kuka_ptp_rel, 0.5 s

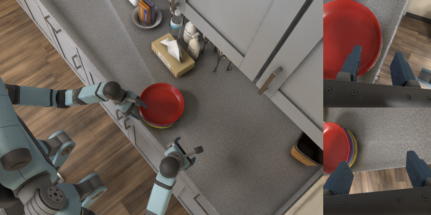R joints 32 51 -3 117 -121 92 33, 582 -434 197, 65 19 -74, 0 -97 -25, 94. L joints 42 -12 -39 98 28 -91 157, 564 -162 134, 35 -61 -71, -93 -25 -25, 53. Torso joints 271. Camera 247 -610 1452, 28 28 -92, 77 -63 4

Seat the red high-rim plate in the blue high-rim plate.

R: PTP_REL {A1 -0.10, A2 0.03, A3 0.09, A4 0.00, A5 0.05, A6 -0.06, A7 -0.04}
L: PTP_REL {A1 -0.57, A2 7.40, A3 7.69, A4 11.90, A5 7.10, A6 -9.47, A7 -1.48}
L: GRIP(93.5)
